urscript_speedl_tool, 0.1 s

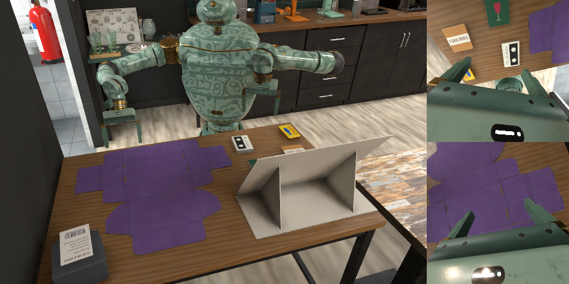R -341 625 952, 15 80 -58, -98 4 -20, 110. L 172 550 1056, 0 100 0, -97 0 23, 110. Base. Camera 739, -1 55 83, 100 1 0

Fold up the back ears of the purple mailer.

speedl(in_tool([0.000, 0.000, 0.000, 0.00, 0.00, 0.00]), a=5) # right
rq_move(0) # right
speedl(in_tool([0.000, 0.000, 0.000, 0.00, 0.00, 0.00]), a=5) # left
rq_move(0) # left
set_base([0.104, -0.006, 0.04])
